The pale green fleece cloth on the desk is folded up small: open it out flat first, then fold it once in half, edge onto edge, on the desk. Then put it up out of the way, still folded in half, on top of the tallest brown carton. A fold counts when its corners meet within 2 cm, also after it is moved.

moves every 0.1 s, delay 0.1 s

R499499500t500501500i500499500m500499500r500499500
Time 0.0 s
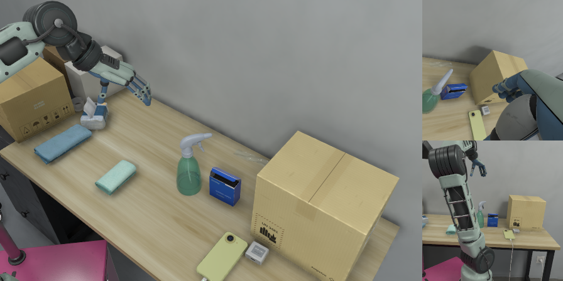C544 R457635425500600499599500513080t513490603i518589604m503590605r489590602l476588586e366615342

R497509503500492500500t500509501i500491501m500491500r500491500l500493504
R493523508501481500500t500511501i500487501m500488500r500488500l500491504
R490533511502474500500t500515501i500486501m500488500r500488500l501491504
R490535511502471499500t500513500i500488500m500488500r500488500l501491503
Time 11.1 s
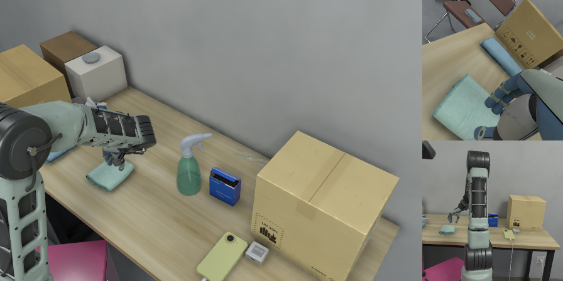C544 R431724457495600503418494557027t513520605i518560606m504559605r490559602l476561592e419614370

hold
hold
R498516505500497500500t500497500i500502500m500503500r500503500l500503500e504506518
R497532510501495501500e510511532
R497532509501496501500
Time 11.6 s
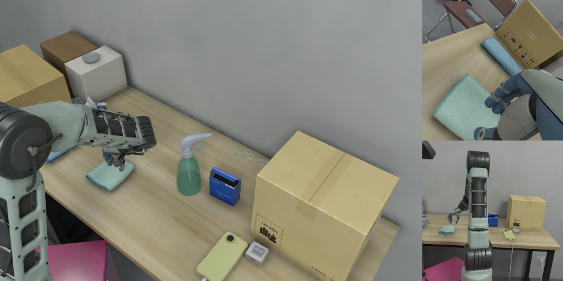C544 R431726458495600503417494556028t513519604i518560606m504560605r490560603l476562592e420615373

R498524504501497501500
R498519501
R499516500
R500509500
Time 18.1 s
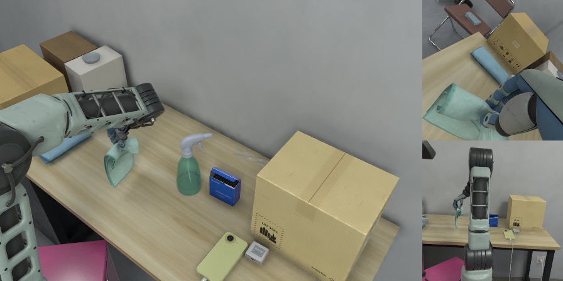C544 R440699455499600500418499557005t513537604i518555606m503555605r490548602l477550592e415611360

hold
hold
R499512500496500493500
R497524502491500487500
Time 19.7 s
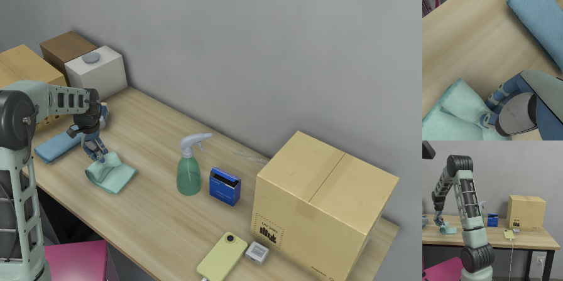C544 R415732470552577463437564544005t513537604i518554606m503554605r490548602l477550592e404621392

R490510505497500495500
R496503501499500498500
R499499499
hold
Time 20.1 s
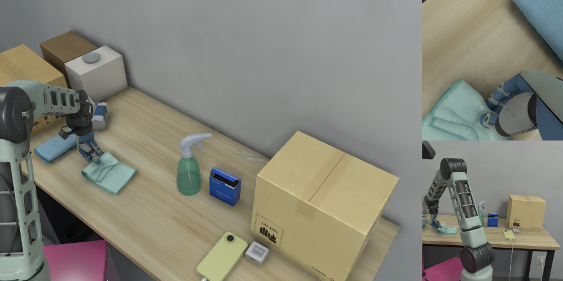C544 R411737472558571460442571541005t513537604i518554606m503554605r490548602l477550592e400624398

Rl500501500
Rt500503498i499498499m500501500r500503500l500504500
Rt500489501i500505500m500506501r500510501l499510500
Rt500480501i500509500m500509501r500511500l500511500
Rt500479501i500510500r500510500l500510500
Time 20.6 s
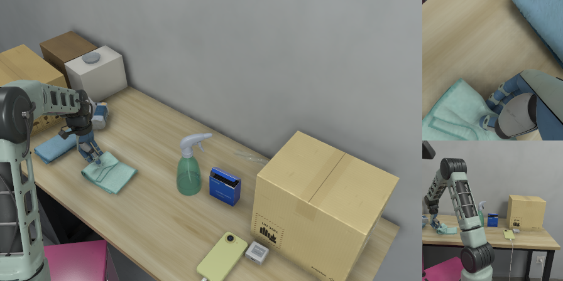C544 R411737472558571460442570541012t513532604i518556605m503557605r490554602l476557592e400624398

Rt500486500i500506500m500505500r500508500l501507500
hold
Rt500499500
hold
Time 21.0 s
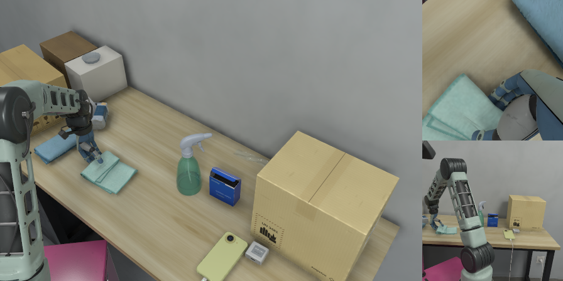C544 R411737472558571460442570541036t513515605i518564605m503563605r490564602l477565592e400624398

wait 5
R498498500
R492492504m500502500e494500499
R486484507501500502500m500501500
R488478506504500506500
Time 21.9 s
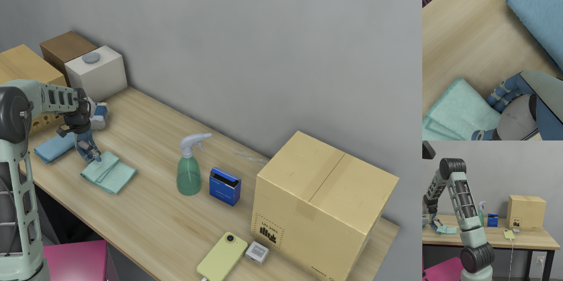C544 R409735474558571460441570541036t513515605i518564605m503564605r490564602l477565592e399624398

R496475502507500509500m500499500
R503473497508500511500
R508473494509500513500
R512478492510500514500
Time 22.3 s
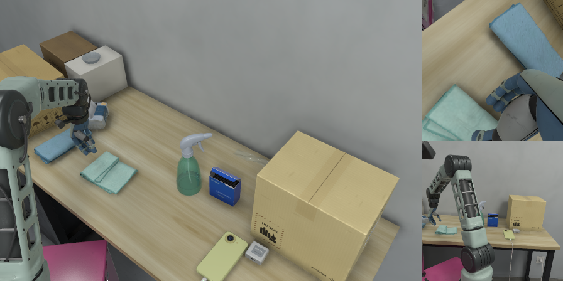C544 R407725474547582468432557547036t513515605i518564605m503564605r490564602l477565592e402620390

R515485490509500514500
R519490488509500514500
R521492486509500513500
R523493485509500513500
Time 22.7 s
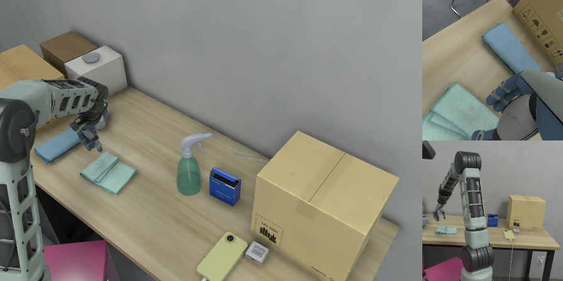C544 R414719470528594480423534554036t513515605i518564605m503564605r490564602l477565592e409616379

R523494485509500513500
R524495485509500513500
R522496486509500513500
R513497491506500508500
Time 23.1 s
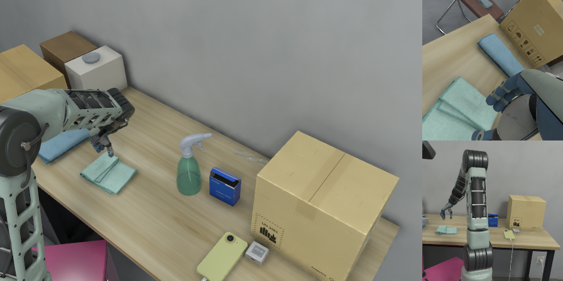C544 R424717465509599494418511557036t513515605i518564605m503564605r490564602l477565592e415614371

R504498497
hold
hold
R504517495501498502500t500503500i500499500r500496500l500497500
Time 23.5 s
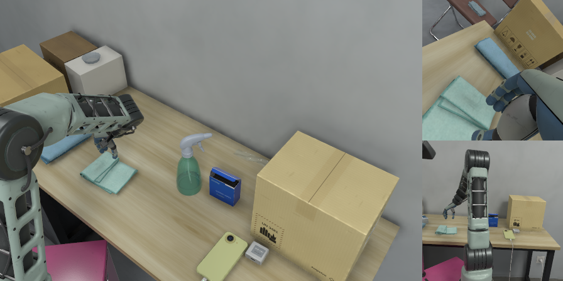C544 R426717463504600497418505557036t513515605i518564605m503564605r490564602l477565592e416613369

R508535491502496504500t500508499i500496500m500498500
R510543490503495505500t500502500i500499500m500499500e516509524
R509541491504495505500t500506499i500496500m500498500
R505531494t500499500i500499500m500497500
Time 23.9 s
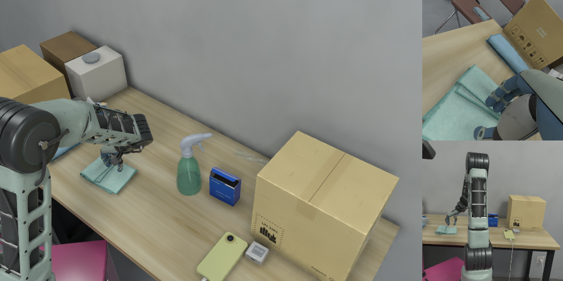C544 R429731460498600501415498552030t513520605i518562605m503563605r490560602l477563592e421616375

R502520497
R500515498
R500513499
R499507500500500500500
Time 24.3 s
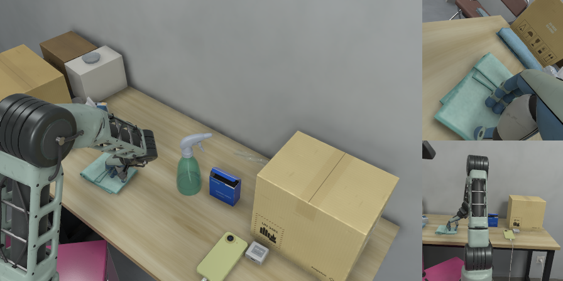C544 R430740459496600502414496551027t513520604i518560605m503560605r490560602l477563592e426619382

R499507500i500499500
Rt499498501
hold
R500506500t499501501i500495500m500496500r500495500l500497500
R500504500t500503500
R500502500i500494500m500495500r500495500l500496500
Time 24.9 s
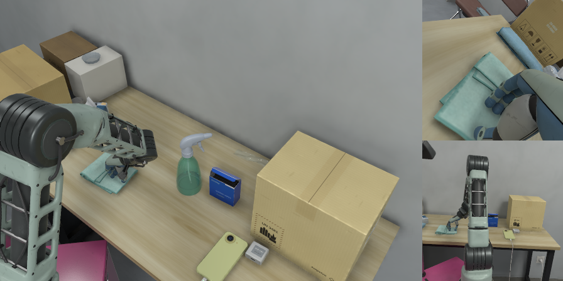C544 R430740459497600502414496551026t513520604i518559606m503558605r490558602l477561592e426619382

Rt499504500i500494500m500495500r500495500l500496500
R499502500i500494500r500495500l500496500
Ri500493499m500495500r500495500l500495500
Rt500505500i500493499m500495500r500494500l500495500
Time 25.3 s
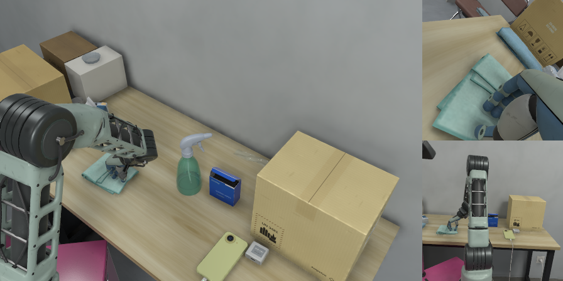C544 R430740459497600502414496551018t513522604i518553606m503553605r490552602l477556592e426619382

Rt500505500i500494500r500495500l500494500
Rt500505500i500495500m500495500r500494500l500494500
Rt500506500i500494500m500495500r500494500l500494500
R499502499t500506500i500493499m500495500r500494500l500494500
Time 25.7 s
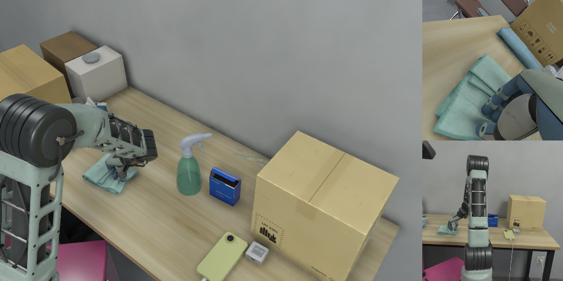C544 R430740459496600502414496551010t513525605i518547606m503548605r490545603l477549592e426619382

Rt500503500i500493499m500495500r500494500l500494500
Rt500502499i500493498m500494500l500494500
Rm500494500l500495499
R499500500t501505499i499497499m500495499r500499499
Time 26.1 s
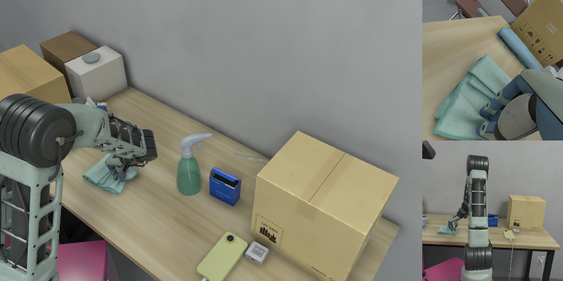C544 R430740459496600502414496551005t512525605i518542605m503543606r489539603l476542592e426619381

R498490501500500501500t501511498i499496498m500498498
R496479502t502516496i499493497m501498497
R492472503t502518495i499492497m501497498
R489470505m501496498
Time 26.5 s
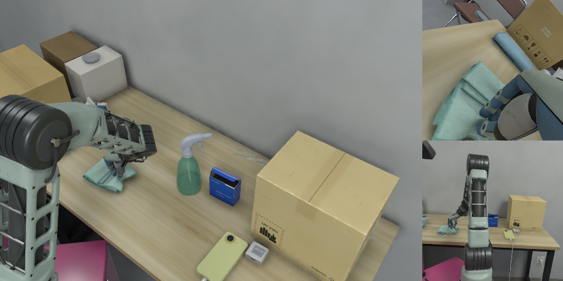C544 R429734460496600502414495551003t512526605i519542605m503543606r489539602l477540591e425618379

R486469508499500499500
R483468510499500498500i498491496
R481467510499500498500
R481467510
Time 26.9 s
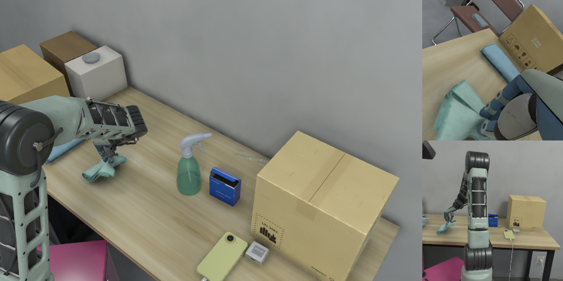C544 R423721463497600501414497551003t512527605i517542605m504544606r489539602l477540591e419615373

R481467510499500499500
R483469509499500498500
R489481505
R496494501
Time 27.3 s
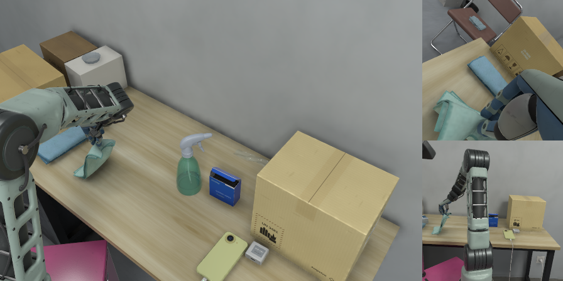C544 R415708468500600500414500551003t511527605i517542605m504544606r489539602l477540591e415613368

R499499500
hold
hold
hold
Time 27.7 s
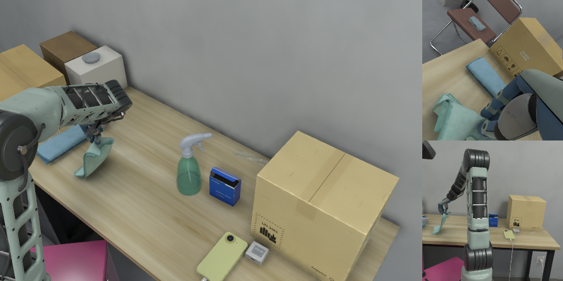C544 R415707468500600500414500551003t511527605i517542605m504544606r489539602l477540591e414613368

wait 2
R506510495499500498500
R514522491498500497500
R517526490498500496500
R517525490498500496500
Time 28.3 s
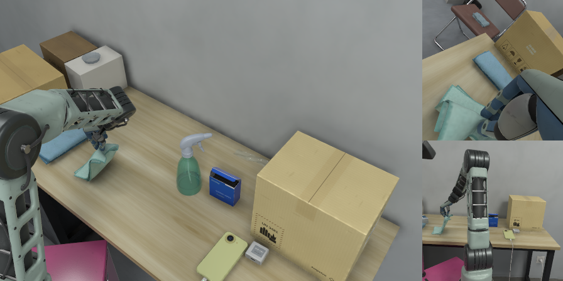C544 R419714465502600498414503551003t511527605i517542605m504544606r489539602l477540591e415613369

R516525489497500496500e502503509
R516525490497500495500
R513521491496500493500
R513517492495500491500
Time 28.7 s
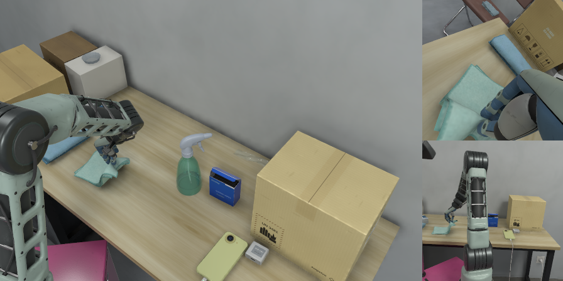C544 R427725461509599494414511550003t511527605i517542605m504544606r489539602l477540591e417614373

R511515493494500489500
R510514494494500488500
R506508496496500492500
hold
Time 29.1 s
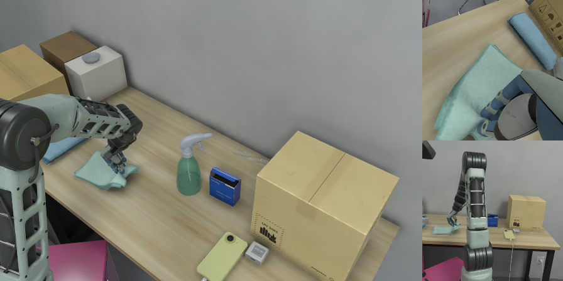C544 R432731458524596486417528549003t512527605i517542605m504543606r489539602l477540591e417615376

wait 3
Rt502514496i500493498m500497498r500501500l500502501
Rt502505498i501503500m500505499r499510501l498509502
Rt501495499i501515501m500512499r499518501l499517501
Rt501491500i501518500m500515500r499519500l500517500
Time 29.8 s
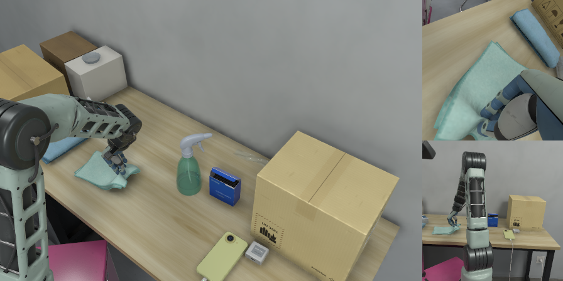C544 R432732458525596485418529549004t512527605i517543605m503545606r489541602l476542592e416615376

Rt501489500i500517499m500513500r501513500l502514499
Rt500493500i500508499r501507499
Rt500497500m500503500l501504499
hold
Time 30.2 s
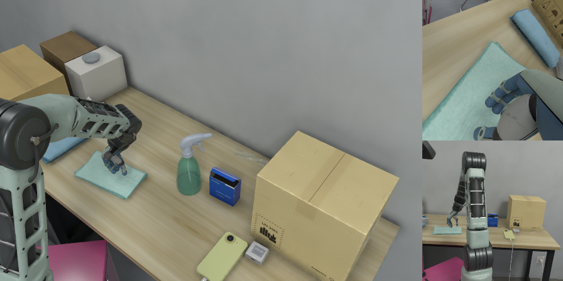C544 R432732458525596485418529549030t513518604i518561605m503560605r489559602l477561592e416615376

Rr500501500l500501500
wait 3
R499492499
R498479497
R495475497501506500500
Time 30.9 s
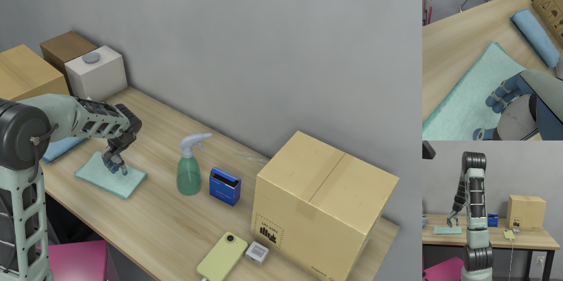C544 R432730458525596485418529549031t513517605i518561605m503561605r489561602l477563592e416615376

R492482497502516501500
R490489497502524501500
R491493497503528501500
R490495497504530501500
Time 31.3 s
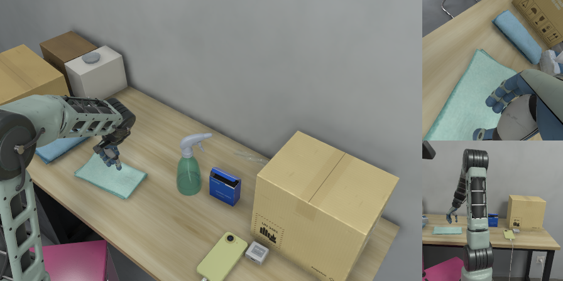C544 R429723456521596482429527565031t513517605i518561605m503561605r489561602l477563592e413612367

R489497496503530501500
R488496496503531501500
R487496496504531501500
R487497496504530501500
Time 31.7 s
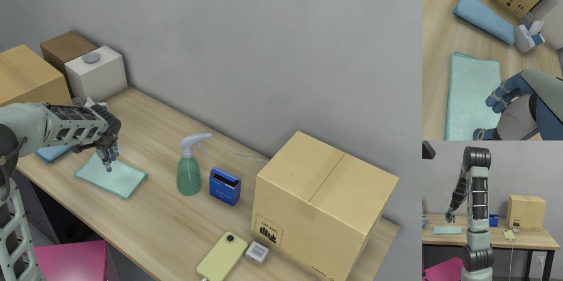C544 R425721455511597479465523591031t513517605i518561605m503561605r489561602l477563592e409611359

R488497496503528501500
R488497497503528501500
R488497497503527501500
R488497496503527501500
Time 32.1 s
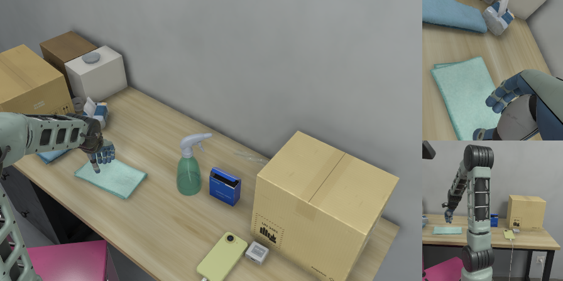C544 R419720454501598482507518598031t513517605i518561605m503561605r489561602l477563592e406610351

R488496496503527501500
R489497496503528501500
R492498498502519500500
R497499499501508500500
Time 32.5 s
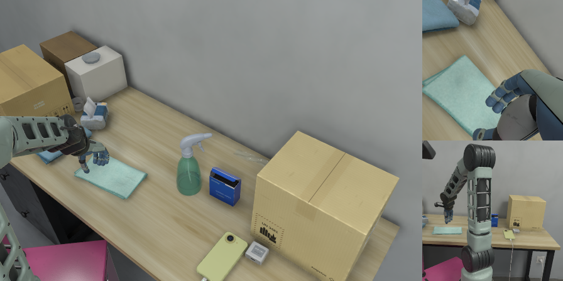C544 R414719452494599487544514589031t513517605i518561605m503561605r489561602l477563592e404609348

R499499500
hold
hold
hold
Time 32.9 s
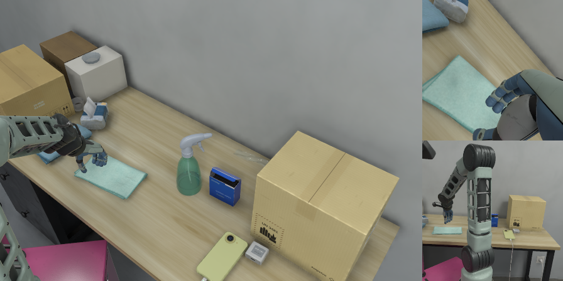C544 R413719452493599489550513585031t513517605i518561605m503561605r489561602l477563592e404609348

R503515501503499498500
R507529503506498496500
R506531504506498496500
R505527503506498497500
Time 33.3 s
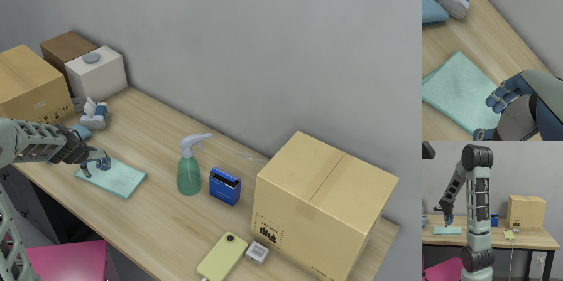C544 R416727453497600494549507587031t513517605i518561605m503561605r489561602l477563592e405610352

R504523502505499497500
R502519501
R501514501
R500512500501500500500e497502512
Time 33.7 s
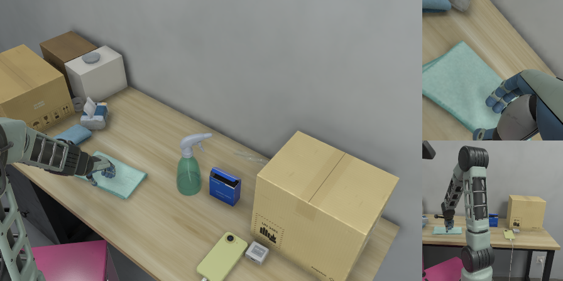C544 R417737454500600499548501588031t513517605i518561605m503561605r489561602l477563592e405611361

R500509500e496502510
R499505500
R500501500
hold
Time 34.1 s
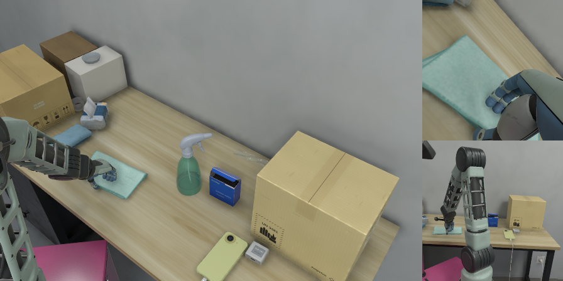C544 R417740454500600500548500588031t513517605i518561605m504561605r489561602l477563592e404612365

hold
Rt500506500i500496500m500495500r500495500l500495500
hold
Rr500495500
Rt500505500i500496500m500495500r500495500l500495500
Rt500504500m500495500r500495500l500494500
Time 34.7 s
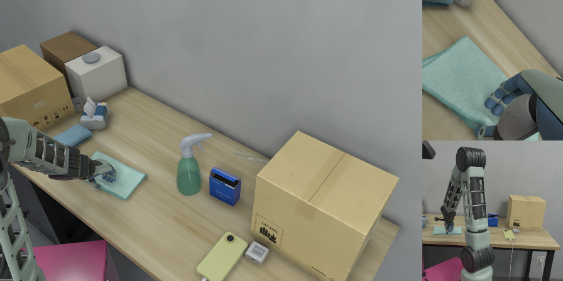C544 R417740454500600500548500588022t513523605i518557605m504556605r489556602l477558592e404612364

Rt500504500i500496500r500495500
Rt500505500i500496500m500495500r500495500l500494500
Rt500505500m500495500r500495500l500494500
Rt500505500i500496500m500495500r500495500l500494500
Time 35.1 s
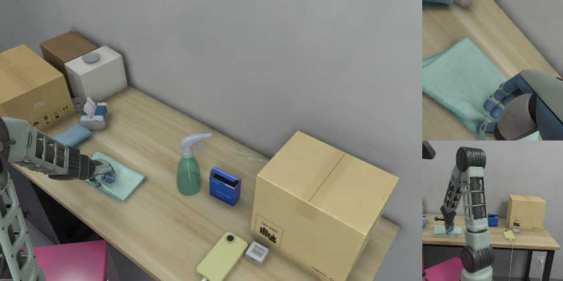C544 R417740454500600500548500588013t513527605i517553605m504552605r489551602l476552592e404612364

Rt500505500i500496500m500495500r500495500l501494500
Rt500505500i500496500m500495500r500495500l501494500
Rt500506500i500496500m500495500r500495500l500494500
Rt500507499i500496500m500495500r500495500
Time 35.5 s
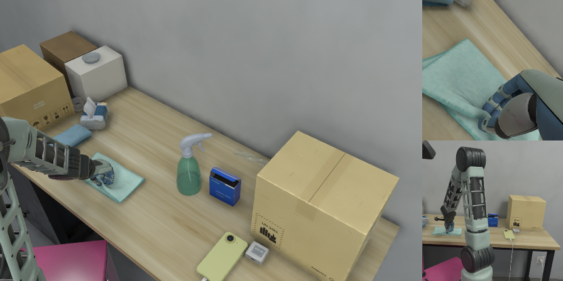C544 R417740454500600500548500588003t513532605i517549605m504546605r489545602l477544592e404612364

Rt500508499i500495500m500494500r500495500
Rt500506499i500494500m500498499
Rt500505499i500493499
Rt500505498i500492498
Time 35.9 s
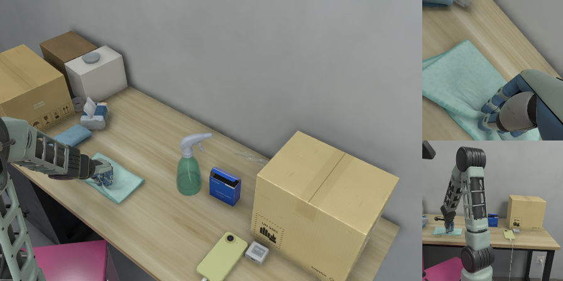C544 R417740454500600500548500588001t513532606i518547606m503544607r489539602l476540592e404611364

Rt500511497i500495498m500496498
Rt501516495i499493497m500495498
Rt501521494i499492497m500494498
Rt501521494i499490497
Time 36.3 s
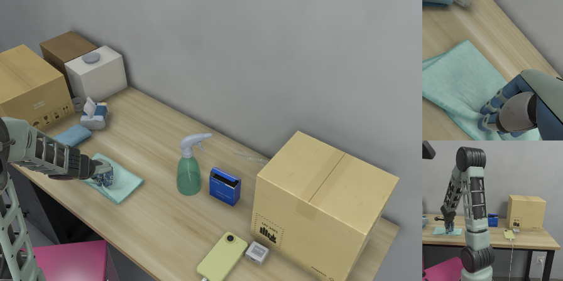C544 R417740454500600500548500588000t513532606i518545606m503544606r489538602l476540592e404612364

hold
hold
Rt501521493m501493497
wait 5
R499500500
hold
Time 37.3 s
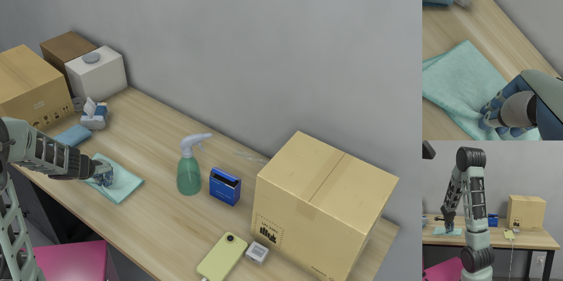C544 R417740454500600500548500588000t513533606i518545606m503544606r489538602l476540592e404611364

hold
R500498501499500500500
R502491503498500501500
R503485505498500501500
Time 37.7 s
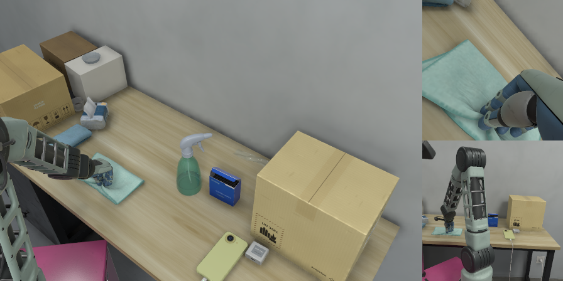C544 R417739454500600499548501588000t513533606i518545606m503544606r489538602l476540592e404611364

R502483506498500501500
R501486505498500501500
R501492502
hold
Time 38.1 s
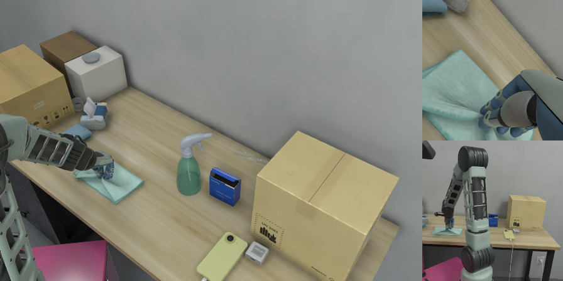C544 R418733457498600496548504587000t513534606i518545606m503544606r489538602l476540592e405611361

hold
R505493508496500502500
R509486516493500504500
R510483520491500505500
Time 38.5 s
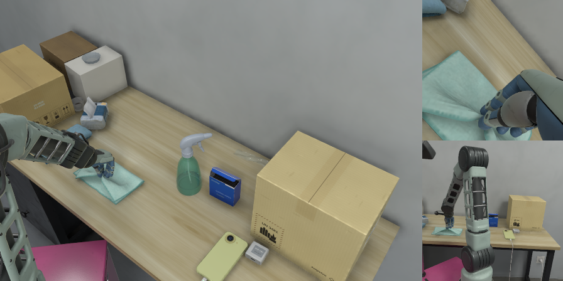C544 R419732458497600493548507587000t513534606i518545606m503544606r489538602l476540592e406611361

R513484525488500506500
R516486530486499508500e521509531
R517490534485499509500e526513539
R518496536485500508500
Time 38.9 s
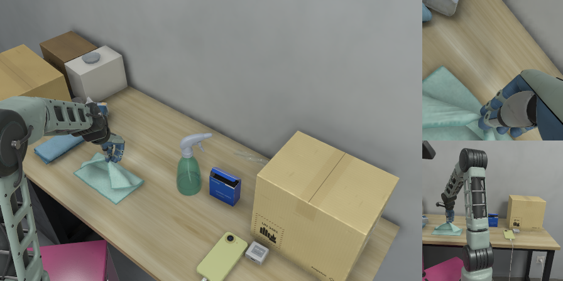C544 R425725468487596477547526584000t513534606i518545606m503543606r489538602l476540592e412613370

R518505537485500508500
R519512535486500508500
R517516531487500507500
R515516527490500506500
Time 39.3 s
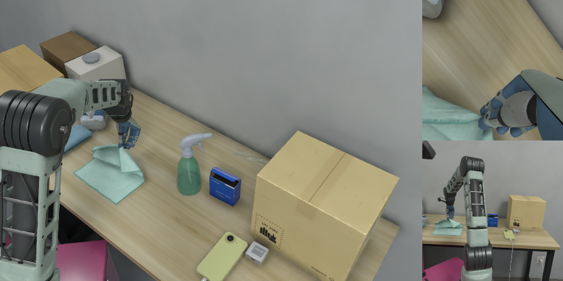C544 R433726483476586456542550576000t513534606i518545606m503543606r489538602l476540592e424623391

R512515523493500504500
R511515520494500503500
R510515518494500503500
R509514517495500502500
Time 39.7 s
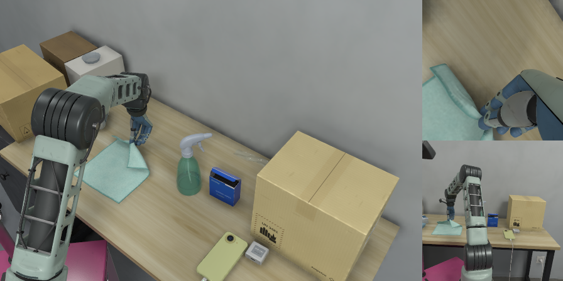C544 R439733494470578445537562569000t513534606i518545606m503543606r489538602l476540592e432634407

R505508510497500501500
R501502503
hold
hold
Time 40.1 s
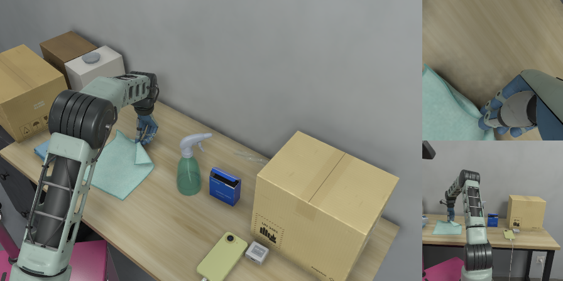C544 R441738499468574441536567565000t513534606i518545606m503543606r489538602l476540592e435640414

hold
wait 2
Rt501518494i499492497m501496498r500502500l500501500
Rt500506498i500500499m500504499r500507500l498507501
Rt500492499i500511501m500512500r500518501l498517501
